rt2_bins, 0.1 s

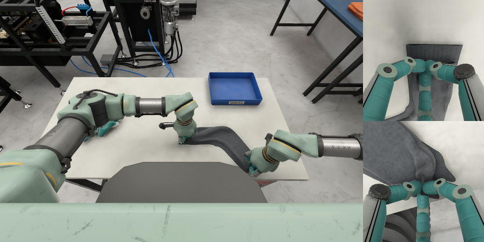R 281 -292 863, 4 2 -100, -80 -60 -4, 2, tips 0 -11 144, 7 3 142, -8 3 142. L 414 -19 863, 0 -4 -100, 83 55 -2, 0, tips 0 8 144, 7 0 142, -7 -1 142. Base. Head 0 57. Camera 95 -2 1504, 54 0 -84, 0 -100 0

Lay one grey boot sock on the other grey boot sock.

0 127 127 128 128 128 128 251 128 123 132 135 132 134 122 132 134 128 129 128 128 128 128 244 128 134 131 134 124 133 121 124 134 128 128 128 128 128
